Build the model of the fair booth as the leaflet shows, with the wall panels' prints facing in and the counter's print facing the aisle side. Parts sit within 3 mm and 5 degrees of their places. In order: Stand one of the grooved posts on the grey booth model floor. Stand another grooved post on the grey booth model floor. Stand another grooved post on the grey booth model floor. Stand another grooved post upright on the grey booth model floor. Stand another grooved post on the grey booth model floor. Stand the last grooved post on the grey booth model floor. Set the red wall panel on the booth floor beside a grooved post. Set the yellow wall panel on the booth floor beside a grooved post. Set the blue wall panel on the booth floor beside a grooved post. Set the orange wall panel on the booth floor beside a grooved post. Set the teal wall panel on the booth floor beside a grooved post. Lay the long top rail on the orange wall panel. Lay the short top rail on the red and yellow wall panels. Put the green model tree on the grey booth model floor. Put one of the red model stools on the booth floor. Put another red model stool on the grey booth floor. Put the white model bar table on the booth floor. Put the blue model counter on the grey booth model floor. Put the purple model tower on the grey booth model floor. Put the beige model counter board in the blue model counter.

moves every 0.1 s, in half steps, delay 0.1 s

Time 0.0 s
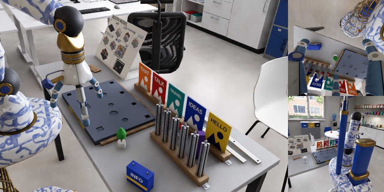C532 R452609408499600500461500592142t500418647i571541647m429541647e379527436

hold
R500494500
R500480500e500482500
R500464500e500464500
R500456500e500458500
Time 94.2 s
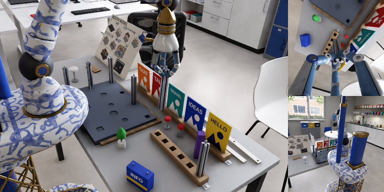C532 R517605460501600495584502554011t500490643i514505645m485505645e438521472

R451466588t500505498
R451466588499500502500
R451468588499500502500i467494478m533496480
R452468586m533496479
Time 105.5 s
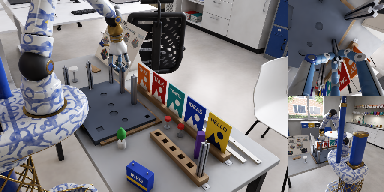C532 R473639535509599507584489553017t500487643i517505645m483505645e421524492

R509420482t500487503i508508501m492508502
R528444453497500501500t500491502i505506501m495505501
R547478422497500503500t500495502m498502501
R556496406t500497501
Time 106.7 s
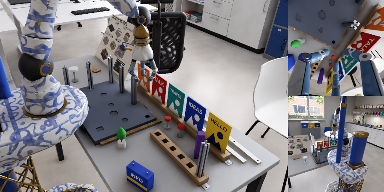C532 R502626486505600505584493553042t500471647i525514646m475514646e430519474

R556500406497498501500
R553500407497498501500e548520500
R554500406497500501500
R556500406
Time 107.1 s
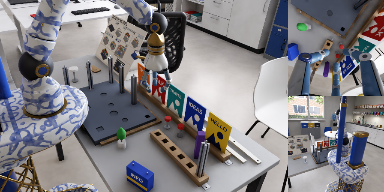C532 R514626465503600504584495554042t500471647i525514646m475514646e440523473

R556502406497500501500
R553502407
R553500407496500498500
R554500406496500498500
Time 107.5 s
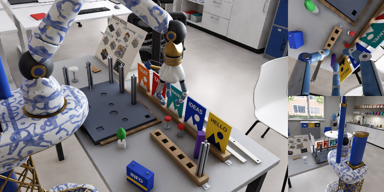C532 R526626444502600503584497554042t500471647i525514646m475514646e454529469

R556500406497500501500
R556500406
R555500408498500499500
R553500407498500499500e556558449
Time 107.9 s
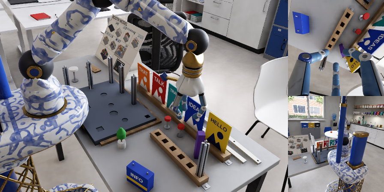C532 R538626423500600501584499555042t500471647i525514646m475514646e467538460

R552502411497500501500
R547508424
R534512443
R520514467
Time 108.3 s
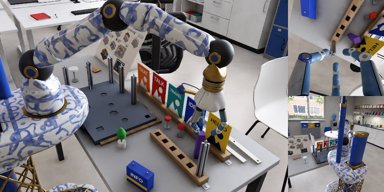C532 R548627405498600500584501555042t500471647i525514646m475514646e479552447

R509512489
R503508499
hold
hold
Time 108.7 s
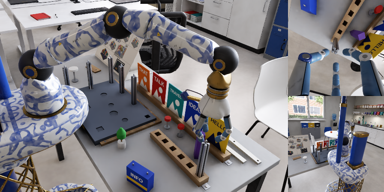C532 R550630402499600500584501555042t500471647i525514646m475514646e481557443

hold
hold
R500516500t500505500i496498500m504498500
R500532500498500499500
R500540500t500505500m504498500
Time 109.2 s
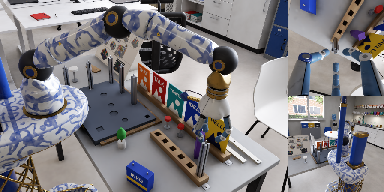C532 R550631403499600500584501555041t500472647i525514646m475514646e481557443

R500542500t500505500i496498500m504498500
R498534499t500505500i496498500m504498500
R498520499t500505500m504498500
Rt500505500i496498500m504497500
